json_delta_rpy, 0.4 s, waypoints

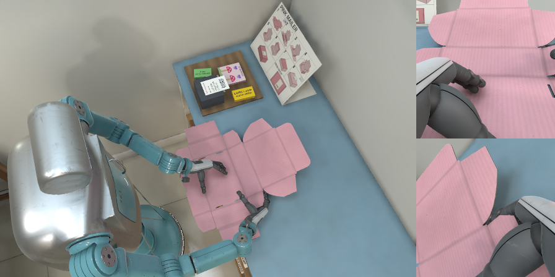R 576 -107 46, 8 98 -16, 88 -15 -44, 96, tips 15 -13 123, 22 105 124, 4 106 125. L 453 -1 23, 25 -57 -78, -91 -40 0, 96, tips 15 12 123, 21 -106 124, 4 -108 125. Base. Camera 329 -441 1354, 11 43 -90, 94 -33 -4

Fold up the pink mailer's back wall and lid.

{"right": {"position": {"x": 0.1, "y": 1.0, "z": 0.6}, "rotation": {"roll": -0.1, "pitch": -0.4, "yaw": 0.2}, "thumb": {"thumb_x": 0.2, "thumb_y": 1.0, "thumb_z": 0.1}, "index": {"index_x": 2.4, "index_y": -2.5, "index_z": 0.9}, "middle": {"middle_x": 0.0, "middle_y": -0.7, "middle_z": -0.1}}, "left": {"position": {"x": 8.7, "y": -6.9, "z": -8.0}, "rotation": {"roll": -0.7, "pitch": 2.7, "yaw": 0.0}, "thumb": {"thumb_x": 0.2, "thumb_y": 0.0, "thumb_z": 0.0}, "index": {"index_x": 0.0, "index_y": 0.4, "index_z": 0.0}, "middle": {"middle_x": -7.8, "middle_y": 12.9, "middle_z": 2.0}}, "base": {"forward": -0.1, "left": -0.1, "turn_left": 0.0}}
